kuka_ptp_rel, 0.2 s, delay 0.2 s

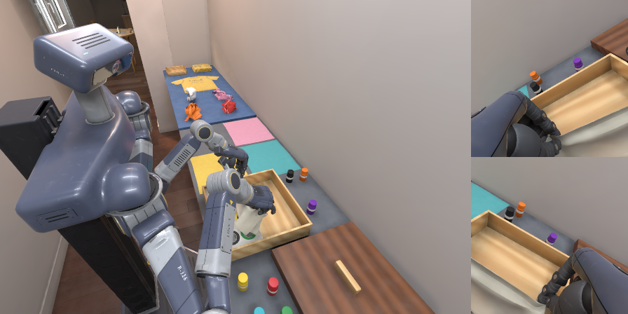R joints 68 76 -78 133 57 -83 66, 406 -177 161, 4 18 -98, 100 -4 3, 0, tips 11 48 119, 20 38 121, 4 64 124, -12 48 121, -28 86 109. L joints -90 61 65 118 -53 -88 -9, 412 -17 162, 3 -17 -98, -100 3 -3, 0, tips 17 -37 123, 21 -50 125, 4 -44 124, -12 -45 121, -27 -49 109. Torso joints 521. Base. Camera 176 -592 750, 28 73 -63, 93 -36 -1

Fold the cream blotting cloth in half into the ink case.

R: PTP_REL {A1 -0.33, A2 -0.50, A3 -2.54, A4 -1.71, A5 -2.09, A6 2.15, A7 -0.32}
L: PTP_REL {A1 1.01, A2 -0.93, A3 1.41, A4 -1.56, A5 1.94, A6 1.60, A7 0.19}
